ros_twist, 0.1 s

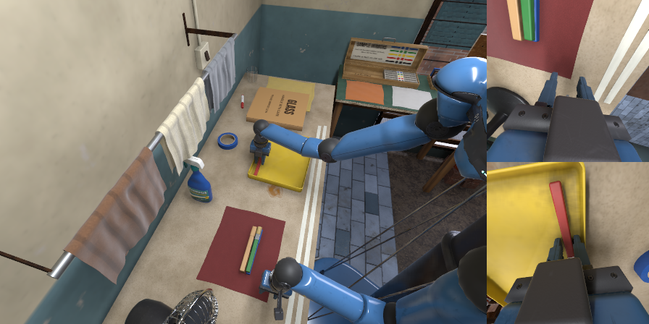R 602 -418 862, -1 0 -100, 100 -3 -1, 24. L 438 186 897, 17 0 -99, -98 3 -17, 40. Base. Camera 449 448 1845, 18 -64 -75, -97 -26 -1

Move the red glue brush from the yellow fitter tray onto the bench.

right_twist: {linear: {x: 0.002, y: -0.001, z: -0.010}, angular: {x: 0.00, y: 0.00, z: 0.00}}
right_gripper: {position: 0.024}
left_twist: {linear: {x: 0.000, y: 0.000, z: 0.000}, angular: {x: 0.00, y: 0.00, z: 0.00}}
left_gripper: {position: 0.040}
cmd_vel: {linear: {x: 0.000, y: 0.000}, angular: {z: 0.00}}
